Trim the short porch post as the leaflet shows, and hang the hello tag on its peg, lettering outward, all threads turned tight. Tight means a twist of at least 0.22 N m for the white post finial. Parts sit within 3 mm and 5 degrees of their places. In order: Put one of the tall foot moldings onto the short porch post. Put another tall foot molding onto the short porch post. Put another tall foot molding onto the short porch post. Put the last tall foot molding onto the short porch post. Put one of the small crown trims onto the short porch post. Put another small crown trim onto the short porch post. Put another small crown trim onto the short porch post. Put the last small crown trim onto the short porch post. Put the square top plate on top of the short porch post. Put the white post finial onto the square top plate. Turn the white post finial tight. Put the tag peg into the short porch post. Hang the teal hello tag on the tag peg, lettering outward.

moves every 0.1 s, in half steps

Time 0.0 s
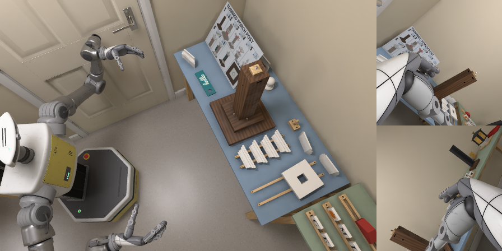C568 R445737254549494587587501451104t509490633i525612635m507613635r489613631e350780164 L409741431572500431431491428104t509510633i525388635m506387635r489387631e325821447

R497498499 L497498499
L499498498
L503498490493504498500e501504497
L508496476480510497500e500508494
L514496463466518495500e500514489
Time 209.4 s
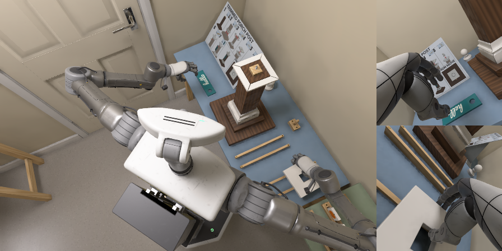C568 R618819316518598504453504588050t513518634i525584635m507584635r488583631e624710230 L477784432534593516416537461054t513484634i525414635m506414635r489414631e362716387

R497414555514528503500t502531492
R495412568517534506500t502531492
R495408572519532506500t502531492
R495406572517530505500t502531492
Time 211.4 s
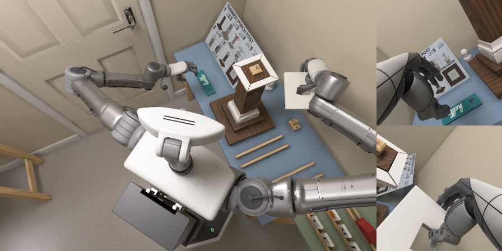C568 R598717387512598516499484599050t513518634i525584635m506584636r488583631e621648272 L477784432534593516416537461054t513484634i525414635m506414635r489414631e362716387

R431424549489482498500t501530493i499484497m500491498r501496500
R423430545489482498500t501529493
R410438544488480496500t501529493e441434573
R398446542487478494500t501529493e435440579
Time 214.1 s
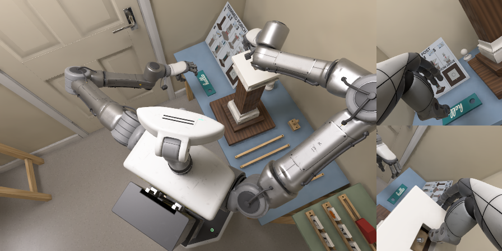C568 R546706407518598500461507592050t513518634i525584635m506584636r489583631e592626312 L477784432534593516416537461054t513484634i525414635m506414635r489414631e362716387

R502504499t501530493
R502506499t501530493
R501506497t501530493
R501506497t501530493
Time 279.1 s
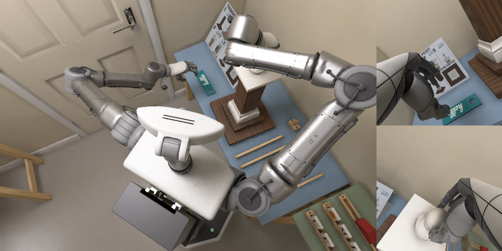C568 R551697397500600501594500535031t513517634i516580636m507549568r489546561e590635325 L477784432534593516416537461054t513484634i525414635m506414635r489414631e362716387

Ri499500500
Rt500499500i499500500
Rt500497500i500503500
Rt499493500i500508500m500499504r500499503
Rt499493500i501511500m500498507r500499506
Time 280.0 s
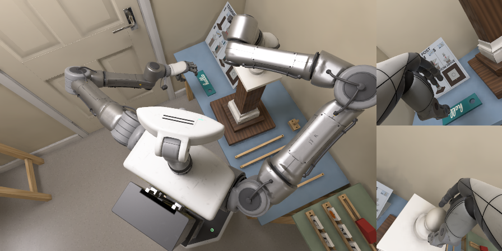C568 R551697397500600501594500535040t512512634i516590636m507547579r489544570e590635325 L477784432534593516416537461054t513484634i525414635m506414635r489414631e362716387

Rm499500502
hold
Rm500500501
hold
R500496496t500498500i500502500
R502488493500502500500e491490499
R502478493500504500500e485476493
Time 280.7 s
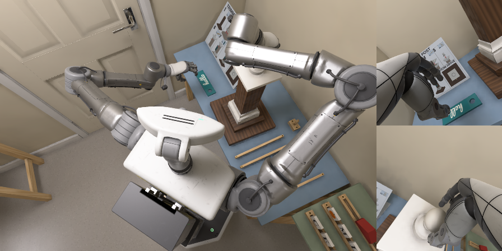C568 R551695397500600501594500534042t512511634i516591636m507547580r489543571e590634324 L477784432534593516416537461054t513484634i525414635m506414635r489414631e362716387

R502466493e478468487
R500456494e480470486
R500450496500500500500
R501452497
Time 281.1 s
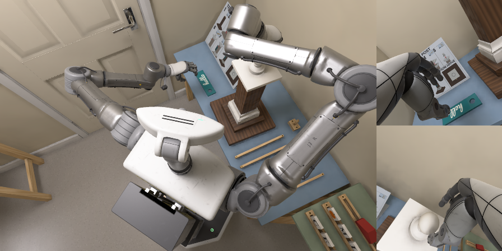C568 R551687396500600501594500533043t512510634i516591636m507547580r489543571e587628321 L477784432534593516416537461054t513484634i525414635m506414635r489414631e362716387

R501464497
R501474497
R500484496
hold
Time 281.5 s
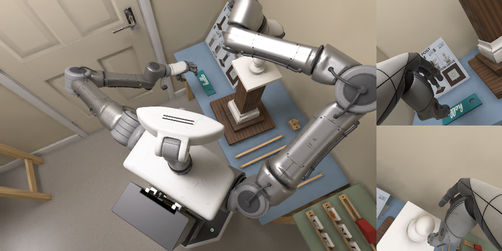C568 R551682396500600500594500533043t512510634i516591636m507547580r489543571e586626319 L477784432534593516416537461054t513484634i525414635m506414635r489414631e362716387

hold
hold
R518510485496494506500
R539522473491486512500t500503500i500496500
R560538461490476514500t501507500i500493500
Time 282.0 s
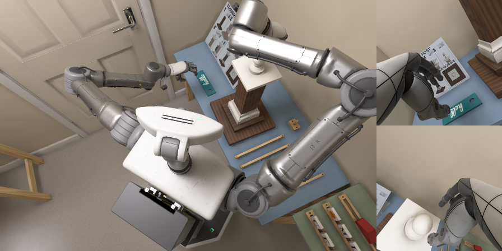C568 R554684394496600497593505537042t512511634i516590636m507547580r489543571e591628316 L477784433534593516416537461054t513484634i525414635m506414635r489414631e362716387

R569552456489470517500t501509500i500490500
R570564459490466514500t501509500i500490500
R566572465493464511500t501507500i500494500
R562582473498462505500t501507500i500494500e567560445
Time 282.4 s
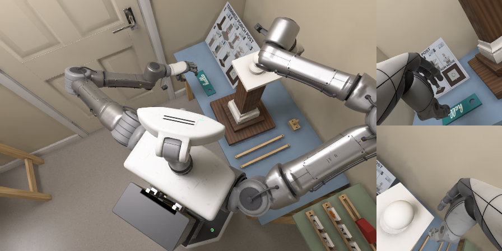C568 R568697385488599488580516558026t514521634i516579636m507547580r489543571e608639304 L477784432534593516416537461054t513484634i525414635m506414635r489414631e362716387

R562590477501462502500t499498500i500495499e560562448
R561596480502460499500t500504499i501489498m500500498r500501499e555568452
R560602482505460496500t500501500i500498500m499500500r500500501e550572456
R555604486505460492500t500501500e543570461
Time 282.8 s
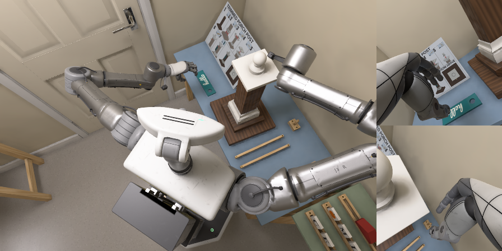C568 R581718382493599486560515579018t514525634i517571635m507547579r489544570e620653294 L477784432534593516416537461054t513484634i525414635m506414635r489414631e362716387

R550604490505460492500t500505499i500497499m500499500r501500500e535570468
R547604494507460489500t500503500i499501500m500500501r501500500e531570469
R547608494509462488500e526570473
R547610494508462486500
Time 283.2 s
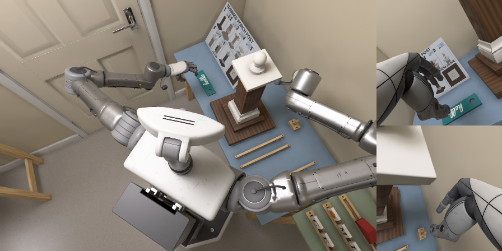C568 R592740381504599489535509593016t515527634i516573635m506547580r490543571e627667287 L477784432534593516416537461054t513484634i525414635m506414635r489414631e362716387

R545612496508462486500i500501500r499500500
R545614496507460485500
R545614494507460485500
R545614494507462485500e509568488
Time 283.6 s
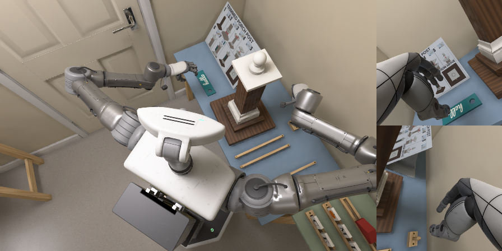C568 R602764380518598496507503600017t515527634i516574635m506547581r489543571e630682282 L477784432534593516416537461054t513484634i525414635m506414635r489414631e362716387

R545616494506462487500
R542616493506462487500
R543616490506462487500
R545614488506464487500
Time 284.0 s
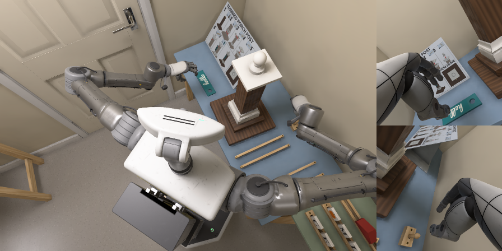C568 R611788379527596505479501598017t515527634i516574635m506547581r489543571e631697280 L477784432534593516416537461054t513484634i525414635m506414635r489414631e362716387

R543606489505468490500
R534586489504474492500
R524562491502480495500
R513532495
